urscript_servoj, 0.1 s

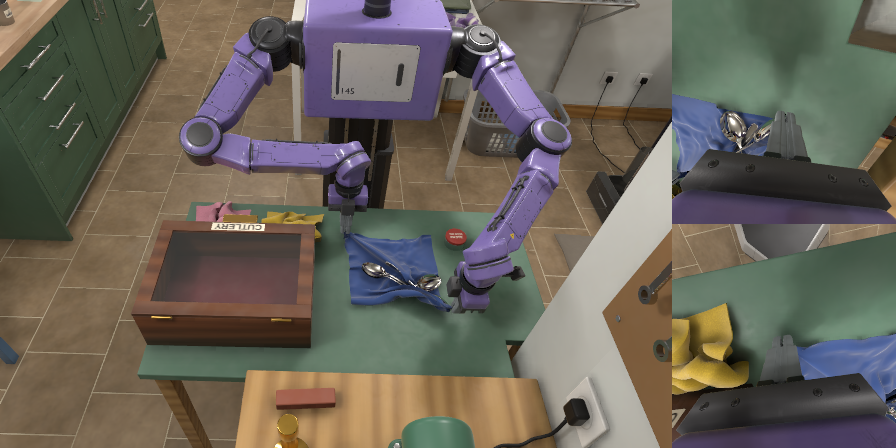R joints 62 35 85 125 -93 -106 127, 322 -54 24, 9 0 -100, 1 100 0, 2. L joints 72 30 98 66 -64 -108 -20, 576 193 49, -15 0 -99, 99 0 -15, 2. Torso joints 834. Base. Camera 1150 -117 931, -68 3 -73, 0 100 4
servoj([1.0796, 0.6045, 1.4812, 2.1881, -1.6213, -1.8424, 2.2106]) # right
rq_move(249) # right
servoj([1.2495, 0.5198, 1.7034, 1.1511, -1.1212, -1.8852, -0.3497]) # left
rq_move(250) # left
set_torso([0.834])
set_base([0.000, 0.000, 0.0000])

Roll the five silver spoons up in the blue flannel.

servoj([1.0797, 0.6041, 1.4807, 2.1869, -1.6187, -1.8433, 2.2104]) # right
rq_move(255) # right
servoj([1.2335, 0.5053, 1.7083, 1.1231, -1.1485, -1.8647, -0.3711]) # left
rq_move(247) # left
set_base([0.000, 0.000, 0.0005])
